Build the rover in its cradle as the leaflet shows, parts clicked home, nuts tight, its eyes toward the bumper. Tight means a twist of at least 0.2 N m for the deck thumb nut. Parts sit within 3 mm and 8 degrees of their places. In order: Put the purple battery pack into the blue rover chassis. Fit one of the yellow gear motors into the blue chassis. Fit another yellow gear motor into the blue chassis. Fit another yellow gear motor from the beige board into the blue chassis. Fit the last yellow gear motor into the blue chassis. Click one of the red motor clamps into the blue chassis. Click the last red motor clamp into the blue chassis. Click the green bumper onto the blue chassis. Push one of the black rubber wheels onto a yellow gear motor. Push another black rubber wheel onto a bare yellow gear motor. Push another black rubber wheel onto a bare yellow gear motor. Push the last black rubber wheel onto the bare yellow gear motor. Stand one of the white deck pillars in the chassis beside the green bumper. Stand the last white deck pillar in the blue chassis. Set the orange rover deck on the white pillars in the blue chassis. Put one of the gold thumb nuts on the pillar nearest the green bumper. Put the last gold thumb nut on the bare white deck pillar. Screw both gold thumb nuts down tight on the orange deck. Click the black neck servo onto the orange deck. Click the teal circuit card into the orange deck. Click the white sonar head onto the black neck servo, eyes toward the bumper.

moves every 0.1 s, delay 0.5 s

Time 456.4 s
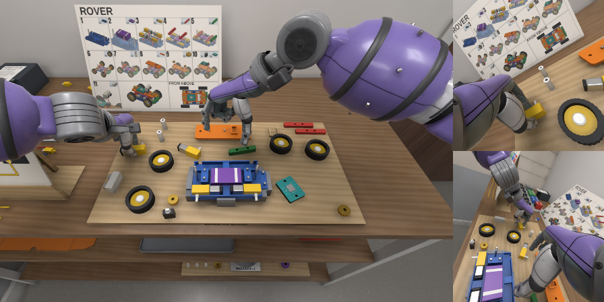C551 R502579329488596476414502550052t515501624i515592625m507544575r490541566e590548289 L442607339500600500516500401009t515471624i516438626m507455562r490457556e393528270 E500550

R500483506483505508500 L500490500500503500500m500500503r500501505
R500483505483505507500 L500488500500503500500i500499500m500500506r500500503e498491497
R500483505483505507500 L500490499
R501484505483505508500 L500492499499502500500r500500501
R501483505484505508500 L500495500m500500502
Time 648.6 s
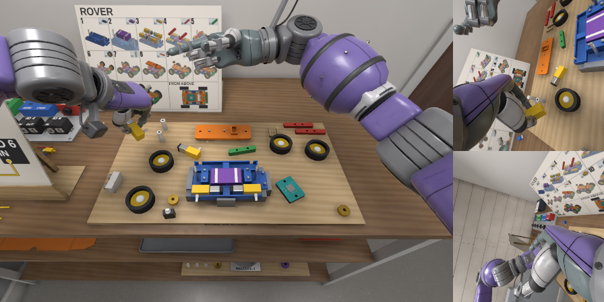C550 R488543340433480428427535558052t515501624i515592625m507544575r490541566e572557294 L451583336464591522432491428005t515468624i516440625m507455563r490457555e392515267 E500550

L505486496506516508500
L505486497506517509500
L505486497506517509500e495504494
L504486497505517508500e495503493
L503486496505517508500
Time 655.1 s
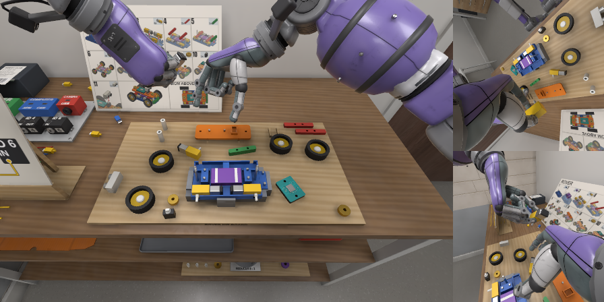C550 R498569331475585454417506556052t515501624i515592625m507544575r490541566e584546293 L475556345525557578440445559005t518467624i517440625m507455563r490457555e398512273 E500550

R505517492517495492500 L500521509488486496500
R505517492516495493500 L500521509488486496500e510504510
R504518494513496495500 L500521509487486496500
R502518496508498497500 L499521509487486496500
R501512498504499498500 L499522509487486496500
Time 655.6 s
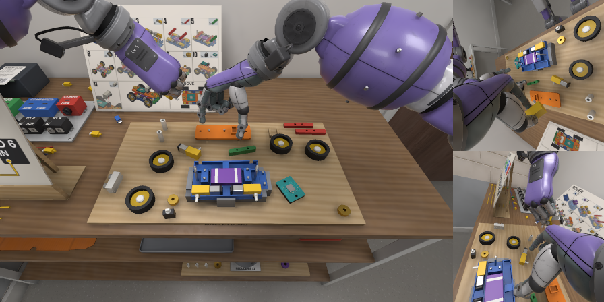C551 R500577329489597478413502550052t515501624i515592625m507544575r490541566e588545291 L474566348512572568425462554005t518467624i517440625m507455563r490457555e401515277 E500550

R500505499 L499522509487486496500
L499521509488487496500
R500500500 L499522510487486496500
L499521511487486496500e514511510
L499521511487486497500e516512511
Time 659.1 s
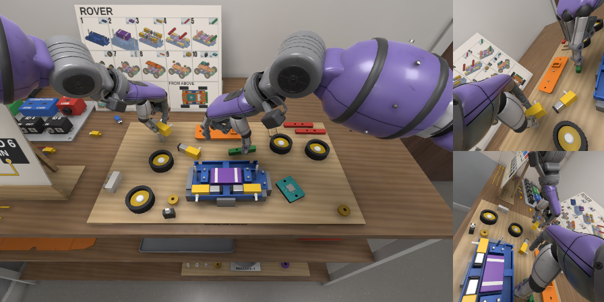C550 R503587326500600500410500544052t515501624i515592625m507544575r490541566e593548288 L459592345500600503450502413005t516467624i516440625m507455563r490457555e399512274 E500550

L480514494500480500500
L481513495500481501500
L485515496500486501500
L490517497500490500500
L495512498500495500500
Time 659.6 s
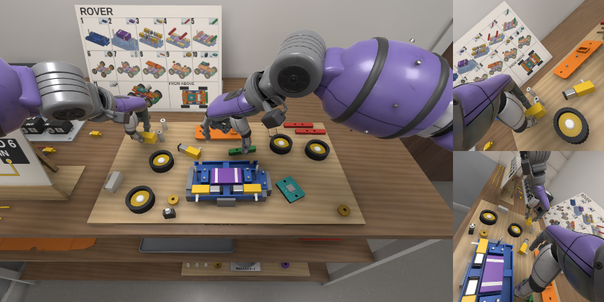C550 R503587326500600500410500544052t515501624i515592625m507544575r490541566e593548288 L448598341499600502486502401005t516467624i516440625m507455563r490457555e392523269 E500550

hold
hold
hold
hold
hold
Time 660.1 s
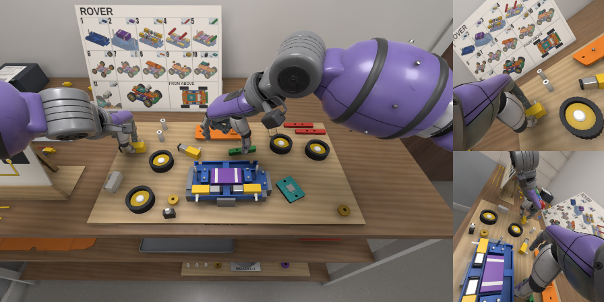C551 R503587326500600500410500544052t515501624i515592625m507544575r490541566e593548288 L441606339498600502509502400005t516467624i516440625m507455563r490457555e391528268 E500550

L500501500
L500503500
L501504500
L501503500499500500500
L500502500
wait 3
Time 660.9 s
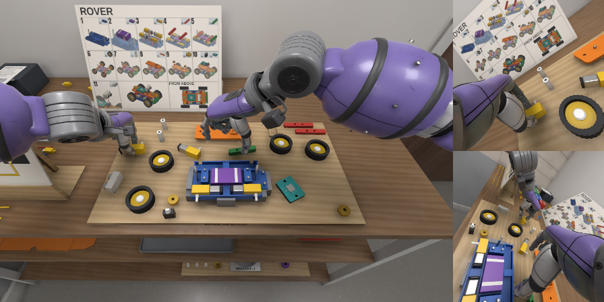C550 R503587326500600500410500544052t515501624i515592625m507544575r490541566e593548288 L441606339498600502508502400005t516467624i516440625m507455563r490457555e392529268 E500550

R500494502494502502500 L500500500t502487496i502514495
R500488505489503505500 Lt500501500i500501500
R500484508485504507500 Li500499500
R500483508484505507500 Lt500501500i500498500
R500481507483505507500 Lt500501500i500498500
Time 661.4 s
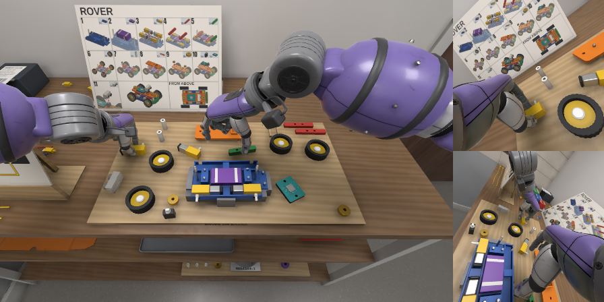C550 R503587326500600500410500544052t515501624i515592625m507544575r490541566e593548288 L442607339498600501508501400005t516467624i516440625m507455563r490457555e392529269 E500550

R500481507483505508500 L500499500t500502500i500498500
R500482507483505508500e494496504 L500498500t499506500i499494500m500501504r500501504
R500483506484505508500 L500496500t499505500i499495500m500501506r500501505
R501482506484505507500 L500493500t499503500m500500506r500501505
R501484506483505507500 L500491500500500499500m500500504r500501506
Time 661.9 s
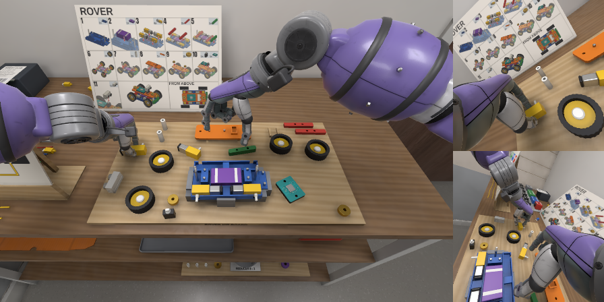C551 R502579329488596476414502550052t515501624i515592625m507544575r490541566e590547290 L442607339498600501508501400009t516470624i516437626m507455563r490457555e392529269 E500550

R500483506483505508500 L500490500r500501505
R500483505483505508500 L500491500499501499500t500501500i500499499m499500502r500501504
R501483505483504507500 L501491500m499500502r500501502
R501484505483504507500 L501492500m500500502e500492500
R500484505483505508500 L500495500500500499500m500500502r500500501e500495499
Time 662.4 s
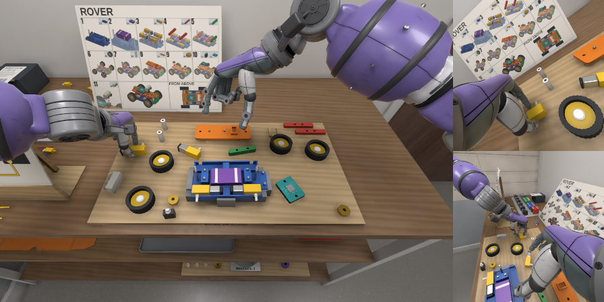C550 R502569331472582450418507557052t515501624i515592625m507544575r490541566e587546292 L441605339499600501509501400016t515475624i515431626m507456569r490459561e391528268 E500550

R500483505484505508500 Lm500500502
R500483505484505507500 Lm500500502
R501485505483505507500
R500484504483505508500
R500484504483505508500
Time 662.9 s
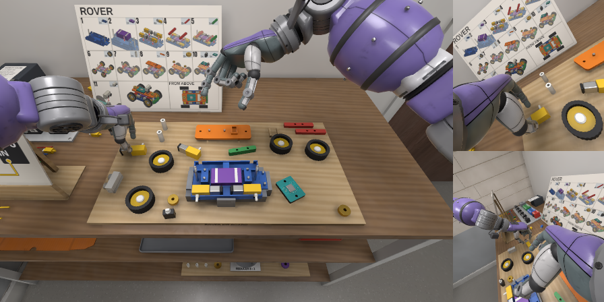C551 R502559333457558431421514560052t515501624i515592625m507544575r490541566e583547293 L442600339500600500508500400017t515476624i515430625m506456572r490460566e391525267 E500550

R500484503483505507500
R500483504483505507500e501502500
R500483504483505508500e502503499
R500485504483505508500e502505498
R500488505483505508500
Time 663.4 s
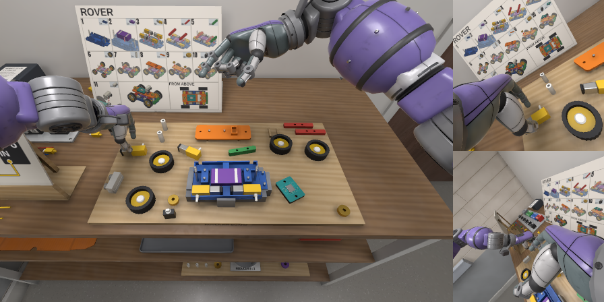C551 R501550335445529422424522562052t515501624i515592625m507544575r490541566e580549294 L442601339500600500508500400018t515476624i515430625m506456574r490460566e391526267 E500550

R499492506483505508500 L500500500
R498499507486504506500
R498504507489503505500e493515498
R499504504494502503500e494513498
hold
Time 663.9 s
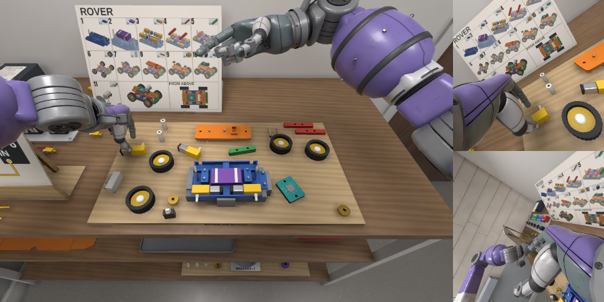C550 R501540337436497423426531560052t515501624i515592625m507544575r490541566e581551293 L442600339500600500508500400018t515476624i515430625m506456574r490460566e391526267 E500550

R500500500
hold
L500502500
L500508500500499500500
L500514500t500498500
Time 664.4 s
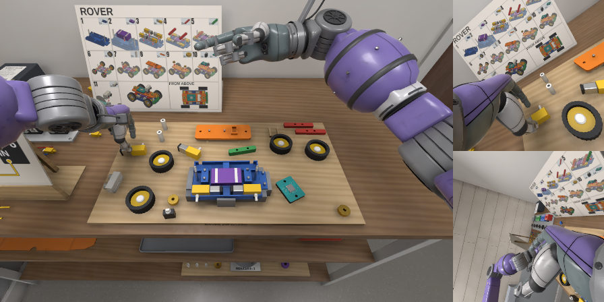C551 R500540340433480428427535558052t515501624i515592625m507544575r490541566e579556292 L442600339500600500508500400018t515476624i515430625m506456574r490460566e391525267 E500550

L500516500500499500500t500495500i499503500
L500515500
L500509500t500496500
L500503500t500496500i500504500
hold
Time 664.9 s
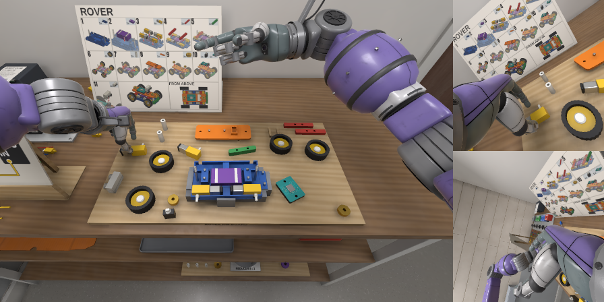C550 R500540340433480428427535558052t515501624i515592625m507544575r490541566e579556292 L442603339500600500509500400017t515476624i515430625m506456574r490460566e391527267 E500550

Lt500497500i501504500
Lt500496500i501504500
Li500504500
R497500501 L500499500t500495499i500504499
R485502503 L501490499500503502500t501485495i502514495m500500498r500500497
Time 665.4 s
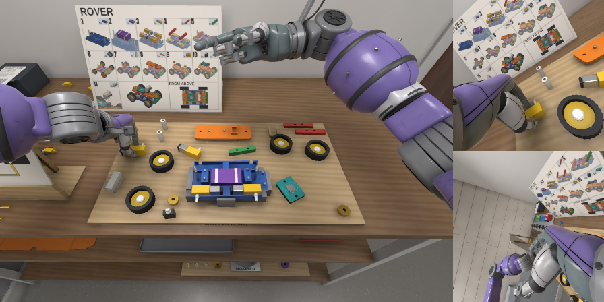C551 R500540340433480428427535558052t515501624i515592625m507544575r490541566e579556292 L442607339500600500509500400010t515470624i515434625m506456574r490460566e392529268 E500550

R473503504 L503481499499507504500t503475490i505524490m500500497e500487499
R469505500 L506479499499512506500t503474488i505525489r500500497e500484500
R474506497 L508482498499516507500t503474489i503526489m500500497r500500497
R486506497 L508486496499517508500m500500497r500500497
L509484498499518508500t506475489m500500497
L509487497498518509500m500500497r500500497
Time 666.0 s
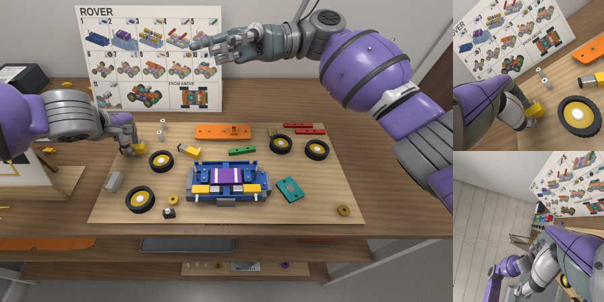C551 R494541341433480428427535558052t515501624i515592625m507544575r490541566e575556294 L442604339498600500505500400004t515466624i517437625m506456572r490460564e391527268 E500550

L509486497499518509500
L509486497500518508500t504474489m500500497r500499497e503487501
L508486497500518508500e503488501
L507485497501518508500t502475490m500500497r500499498e500496499
L507485497502517508500e498499497
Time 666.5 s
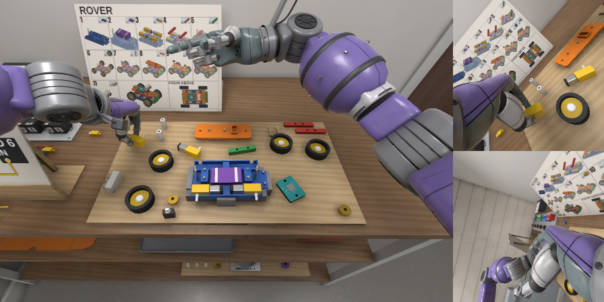C550 R487542340433480428427535558052t515501624i515592625m507544575r490541566e571557294 L446594338483599501474497403004t515465624i515438625m507456568r490459560e393520268 E500550

L506486496504517508500
L506485496505517509500m500499499r500498499
L506484497506517508500
L506486497506517508500
L506486496506517508500
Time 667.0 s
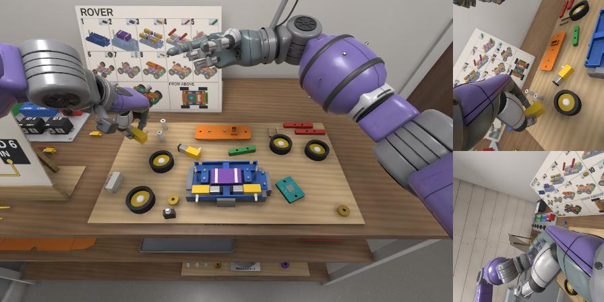C550 R487543340433480428427535558052t515501624i515592625m507544575r490541566e571557294 L449587336470595510446492417004t516465624i515438625m507456564r490458556e393517268 E500550

L505486496506517508500e496501494
L505485496506517509500e495502494
L505486496506517509500e496499494
L505485497506517508500
L504486496506517508500
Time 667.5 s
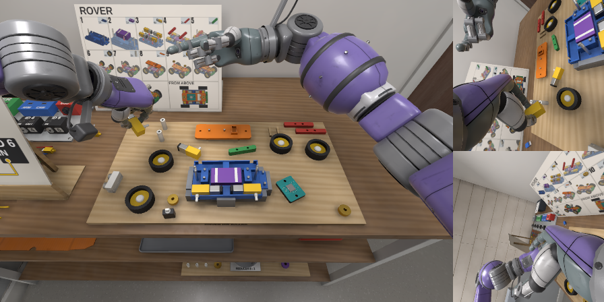C551 R487542340433480428427535558052t515501624i515592625m507544575r490541566e571557294 L452579335462588530424490436004t516465624i515438625m507455563r490456555e392514265 E500550

L504485496506517508500e496501493
L504486497506518509500e495503493
L504487497505517508500
L504487497505516508500
L503491498504510505500
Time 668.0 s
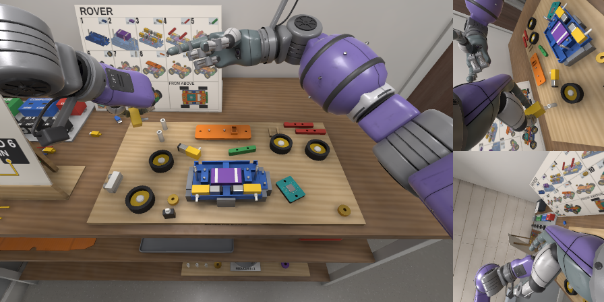C551 R487542340433480428427535558052t515501624i515592625m507544575r490541566e571557294 L455572334462578549411483458004t516465624i515438625m507455563r490456555e390514263 E500550

hold
hold
L500500500
L500499500500501500500
L502494499502507503500
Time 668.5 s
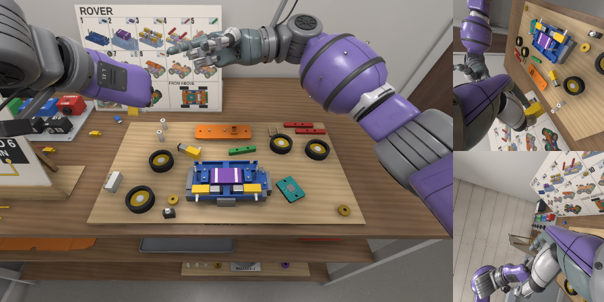C550 R487542340433480428427535558052t515501624i515592625m507544575r490541566e571557294 L457564333469567568405472485004t516465624i515438625m507455563r490456555e388514259 E500550

L503489498505513506500e496505495
L504486496506517508500
L503486496506517509500
L503485497506517508500
L504485498506517508500
L504486498506517508500
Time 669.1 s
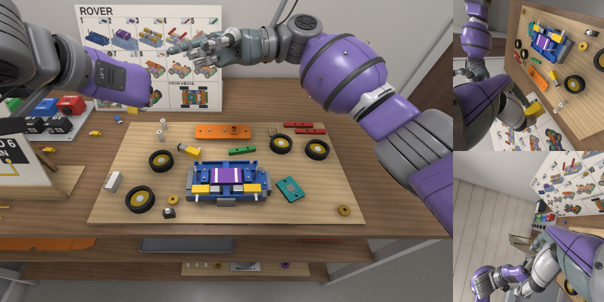C551 R487542340433480428427535558052t515501624i515592625m507544575r490541566e571557294 L458562333472564572405470490004t516465624i516438625m507455563r490456555e387514258 E500550

L503485498506517509500e498502497
L503485498506517509500
L503486498506517508500
L503486498506517508500
L503485498506517508500
